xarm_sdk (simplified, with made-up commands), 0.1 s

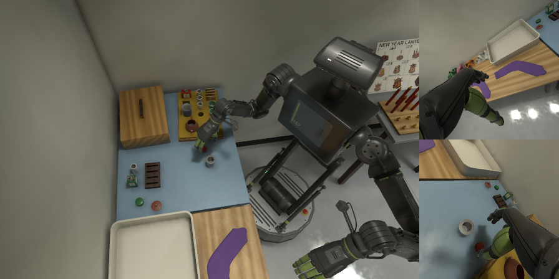R 359 -305 116, 0 -1 -100, 100 2 0, 78, tips 15 0 125, 24 93 125, 6 93 125, -10 40 66, -22 39 59. L 435 338 343, -1 1 -100, -96 29 1, 96, tips 15 12 123, 21 -106 124, 4 -106 125, -13 -107 122, -28 -104 102. Base. Camera 773 257 1236, -33 -43 -84, -80 60 0
right.set_servo_cartesian([359.4, -304.9, 115.9, 179.9, 0.5, 91.1])
right.set_gripper_position(691)
right.move_thumb(15.0, 0.2, 124.6)
right.move_index(23.8, 93.4, 125.0)
right.move_middle(6.1, 92.9, 125.0)
right.move_ring(-9.6, 40.2, 66.2)
right.move_little(-21.6, 39.3, 59.4)
left.set_servo_cartesian([435.4, 338.2, 343.4, 179.5, 0.4, -106.7])
left.set_gripper_position(850)
left.move_thumb(15.0, 12.0, 123.1)
left.move_index(21.1, -105.6, 124.2)
left.move_middle(4.0, -106.2, 125.3)
left.move_ring(-12.5, -106.9, 121.5)
left.move_little(-28.1, -104.4, 102.2)
base.move(0.0, 0.0, 0.0)

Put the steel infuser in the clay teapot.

right.set_servo_cartesian([372.1, -268.7, 93.2, 179.6, 0.2, 92.6])
right.set_gripper_position(695)
right.move_thumb(15.2, -0.3, 124.5)
right.move_middle(6.1, 93.0, 124.9)
right.move_ring(-9.7, 40.0, 65.8)
right.move_little(-21.5, 39.3, 59.5)
left.set_servo_cartesian([435.6, 338.6, 343.3, 179.5, 0.4, -106.7])
base.move(0.0, -0.1, 0.0)
